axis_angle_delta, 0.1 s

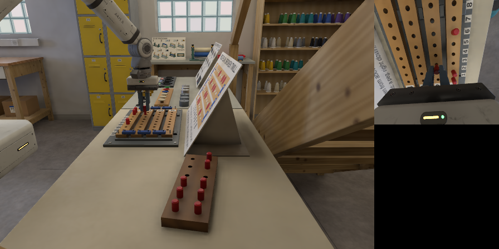R 453 435 66, 0 0 -100, -100 0 0, 12. Camera 636 -512 348, -2 94 -35, 100 2 -1

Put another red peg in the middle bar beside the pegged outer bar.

position: 0.0 0.0 -0.1; rotation: -0.05 -0.99 -0.09 0.1; gripper: 0.0
